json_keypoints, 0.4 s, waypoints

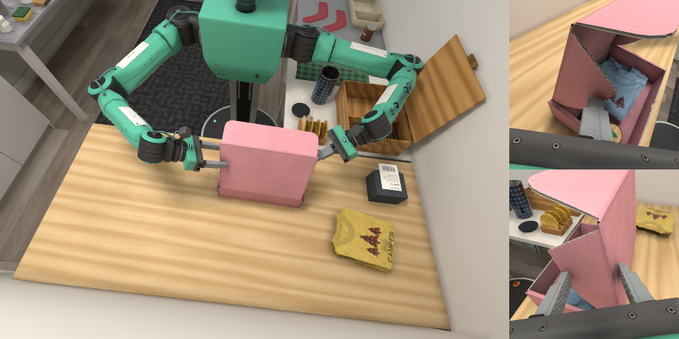R 620 6 211, -26 86 -44, 91 37 18, 66. L 579 319 208, 36 -74 -57, -90 -44 1, 0. Base. Camera 1003 113 888, -46 1 -89, -11 99 7
{"right": {"points": [650.9, -96.9, 264.2, 580.5, -9.6, 203.7, 658.6, 22.0, 219.0]}, "left": {"points": [535.9, 407.7, 276.3, 570.1, 314.6, 207.9, 588.0, 323.4, 207.8]}, "base": [0.0, 0.0, 0.000]}

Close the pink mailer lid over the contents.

{"right": {"points": [640.1, -96.9, 259.4, 573.3, -9.4, 196.3, 646.6, 22.6, 217.1]}, "left": {"points": [535.4, 407.6, 272.5, 568.2, 314.3, 203.5, 589.0, 324.5, 203.5]}, "base": [0.3, -0.2, 0.000]}
